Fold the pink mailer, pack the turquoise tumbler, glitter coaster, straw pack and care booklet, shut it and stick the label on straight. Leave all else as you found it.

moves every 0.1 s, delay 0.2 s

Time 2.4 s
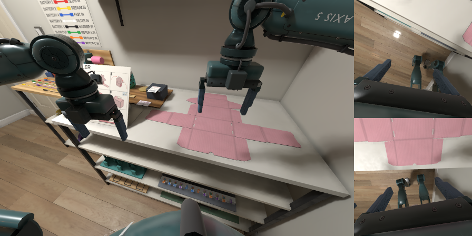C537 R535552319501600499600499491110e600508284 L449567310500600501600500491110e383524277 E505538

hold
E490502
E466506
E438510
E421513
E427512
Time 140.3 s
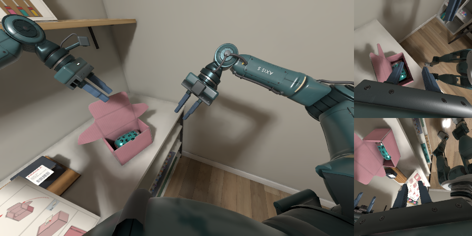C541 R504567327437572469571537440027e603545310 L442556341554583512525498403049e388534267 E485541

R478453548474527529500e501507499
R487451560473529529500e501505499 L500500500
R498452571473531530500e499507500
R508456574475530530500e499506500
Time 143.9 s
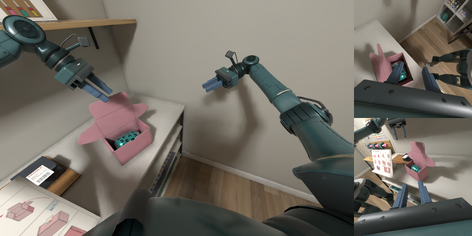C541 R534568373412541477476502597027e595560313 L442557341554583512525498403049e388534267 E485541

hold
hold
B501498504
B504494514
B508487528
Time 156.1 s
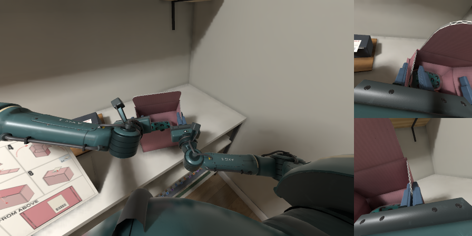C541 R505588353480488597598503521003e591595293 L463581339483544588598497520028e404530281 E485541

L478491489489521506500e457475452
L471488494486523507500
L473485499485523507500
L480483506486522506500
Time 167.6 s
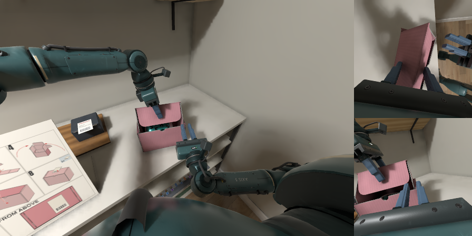C541 R511589335481490598598503519019e597598285 L484581349525597509527502404056e422520287 E485541

L501509494515501504500e493484491
Re500499503 L501510494514501504503
L501510495513500504500
L500511496513500503503
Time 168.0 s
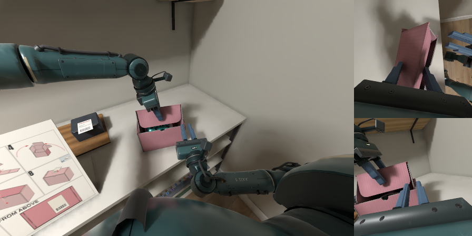C541 R511589335481490598598503519019e597598285 L484583348521595523526517405053e419515285 E485541

L500511495511500503500
L500510496508500502500
L500507497504500502500
L500505498
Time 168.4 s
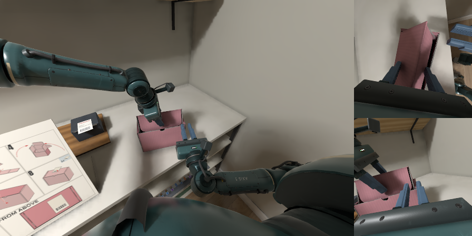C541 R511589335481489598598503519019e597597286 L485586345517590540524536410061e419510282 E485541

hold
hold
L499503498484499496500
L500503495470498493504
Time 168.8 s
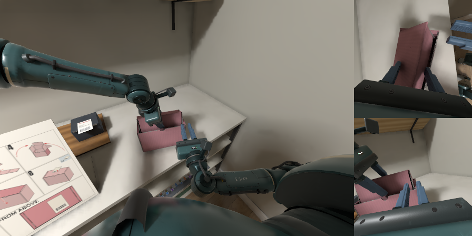C541 R511589335481490598598503519019e597597286 L485588345515588545523541412061e420508282 E485541

L501505494471499492500
L502508493480500494503
L502510494487501496500
L501510496490501497500
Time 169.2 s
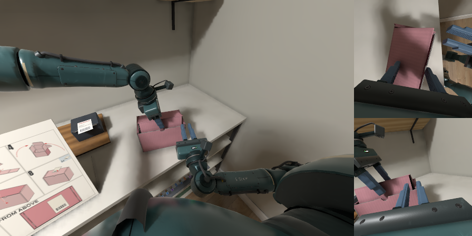C541 R511589335481490598598503519019e597597286 L485588343522596518527512404065e419517285 E485541

L501510497489500497500
L501509498488500497500
L501507498491500498500e507509505
L501506498
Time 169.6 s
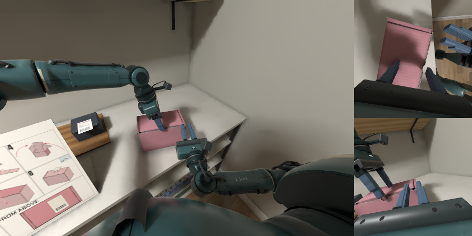C541 R511589335481490598598503519019e597597286 L485591342526596503526496404068e420523288 E485541

L501503498
L501498498
L501487499
L501476500499499500460
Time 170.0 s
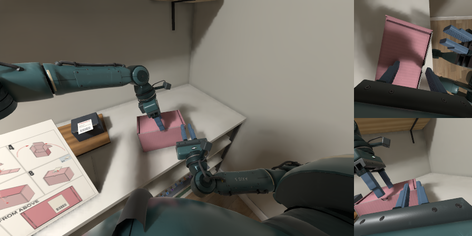C541 R511589335481490598598503519019e597598286 L485591342528596498527490404068e421525289 E485541

L500471506500490501460
L501472510501481501460e505479495
L501473512502477501460e506477494
L501473513503477502467e508478494
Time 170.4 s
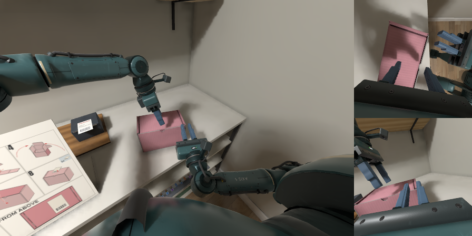C541 R511589335481490598598503519019e597598286 L485583343527596498532489406057e422521288 E485541

L500473514503476502500e510478494
L501473514503476502500
L501473513503476502500
L500473512502477502500
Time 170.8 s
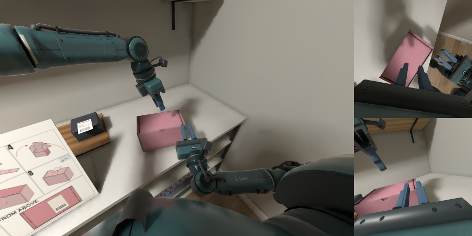C541 R511589335481490598598503519019e597597286 L486572348524597510562493422021e425511285 E485541

L500473513502477502500
L500473513503476502500
L500473512503476502500e521484494
L499474511503477502500e523486495
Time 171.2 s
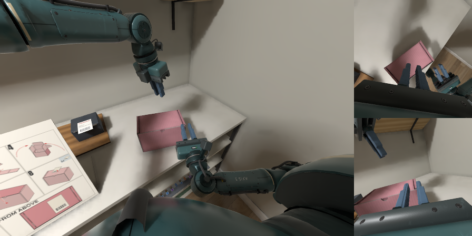C541 R511589335481490598598503519019e597597286 L486560353516597520585497447015e431504283 E485541

L499478510502481501500e520491496
L500485507501487501500
L500492504501493500500
hold
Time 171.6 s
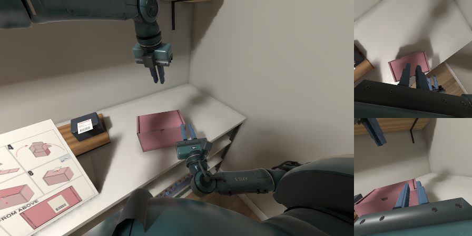C541 R511589335481490598598503519019e597598286 L486549358506596528597501477015e440499281 E485541

hold
hold
B500501500
B499505500
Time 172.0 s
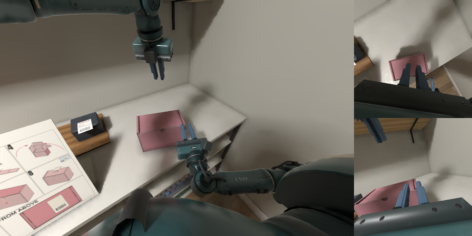C541 R511589335481490598598503519019e597597286 L486547359504596529599501483015e442498281 E485541

B496513499
B494521499
B493525499
B494523500
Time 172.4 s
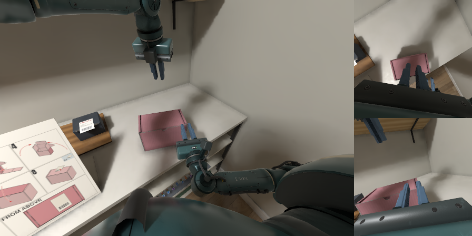C541 R511589335481490598598503519019e597597286 L486547359504596528599501483015e443498281 E485541

B496517500
hold
hold
hold
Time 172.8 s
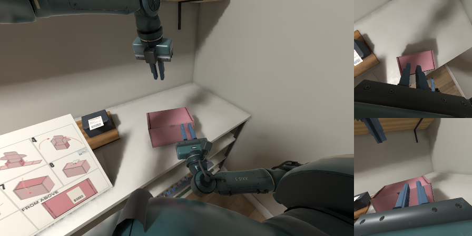C541 R511588335481489598598503519019e597598286 L486547359504596529599501483015e443498281 E485541

hold
hold
hold
hold
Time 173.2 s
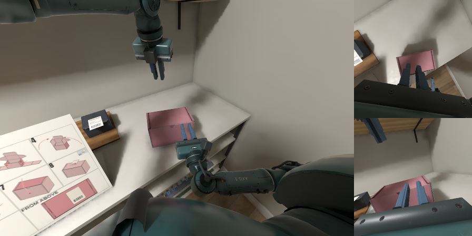C541 R511589335481490598598503519019e597597286 L486547359504596529599501483015e442498281 E485541

R487495499502496493500
R474489499505493486500
R467487499506491483500
R468488499505491483500
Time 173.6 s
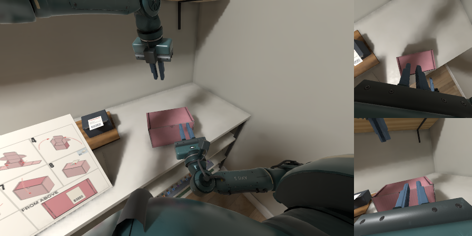C541 R508587334477489597597496523019e596597286 L486547359504596529599501483015e442498281 E485541

R468490498505490484500e487494518
R467491498506490484500e486492519
R466492500506491483500e485492519
R466493500505491483524e484492518
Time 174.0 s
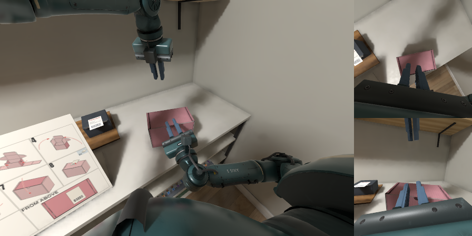C541 R494582334461488591589471534019e590596293 L486547359504596529599501483015e442498281 E485541

R467495500505491483500e484491518
R467496499506490483500e484489519
R467496499505490483500e483487519
R468496500505491484500e482485519
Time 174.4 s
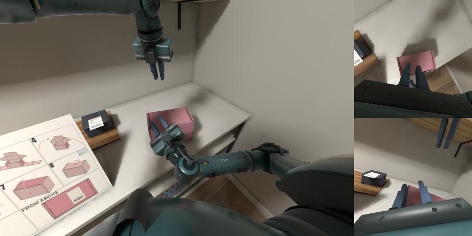C541 R480580334447492585574447541033e583593301 L486547359504596529599501483015e442498281 E485541

R467496500505491484500
R467498500506491483500
R467497500506491483500
R468497499505490483500
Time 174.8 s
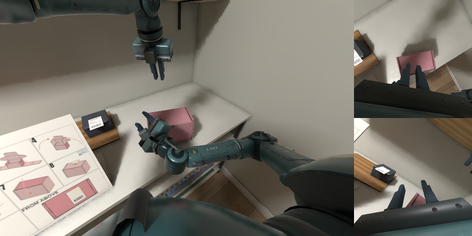C541 R466578334435500576553428545043e575587309 L486547359504596529599501483015e442498281 E485541

R468498500505490483500e478473519
R468499501505491483500e476471518
R468501502505491483500e476472515
R469503502505491484500e475473512
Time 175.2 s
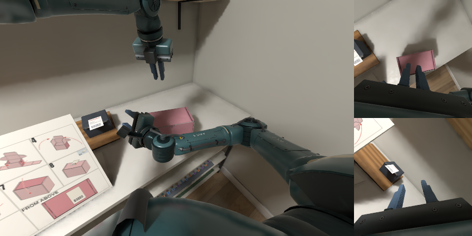C541 R452578334427511567527414543043e566578316 L486547359504596529599501483015e442498281 E485541

R469506503505491483500
R470508505506491483500
R471510507506490483500
R473513508505490483500
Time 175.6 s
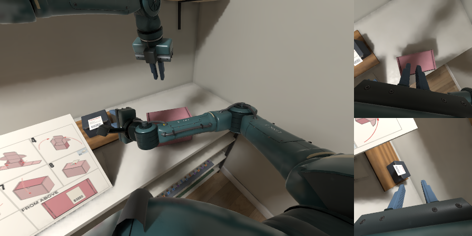C541 R438579335423524559499407537043e555567322 L486547359504596529599501483015e442498281 E485541

R474515509505491483500
R475518509505492484500
R477519511504494489500
R479518512502496494500
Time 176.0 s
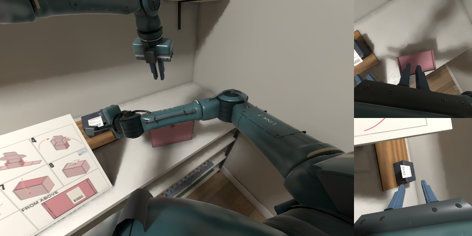C541 R427585339423539551472408527043e544556323 L486547359504596529599501483015e442498281 E485541

R479518512
R479517512
R483515509
R487511507
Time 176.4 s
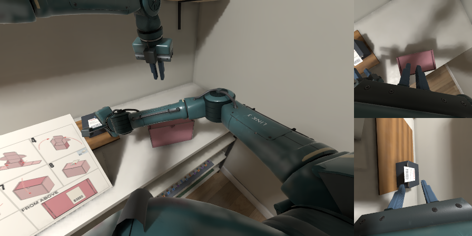C541 R417593344424544548463410523043e534553321 L486547359504596529599501483015e442498281 E485541

R494506504
R498502501e497498499
hold
R500499500
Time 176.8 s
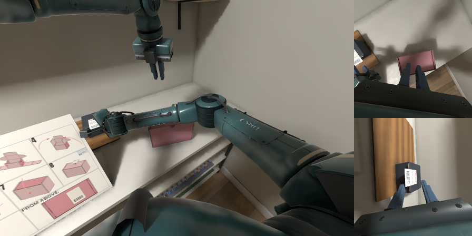C541 R413597346424544548463410523043e528556319 L486547359504596529599501483015e442498281 E485541

hold
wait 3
R496510504
R491520508
R486523509500501500500
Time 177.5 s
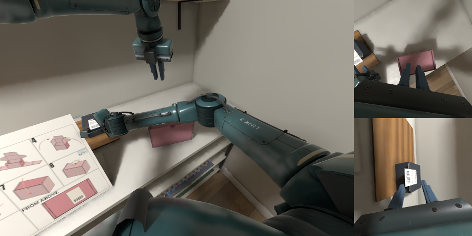C541 R413597346424544548463410523043e528556319 L486547359504596529599501483015e442498281 E485541

R485519510
R486513509
R489508508
R493504504
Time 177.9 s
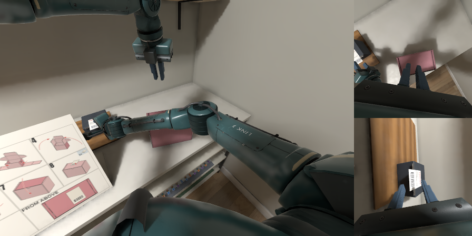C541 R408605350424543549463410524043e521561314 L486547359504596529599501483015e442498281 E485541

hold
hold
R501499500500500500492
hold
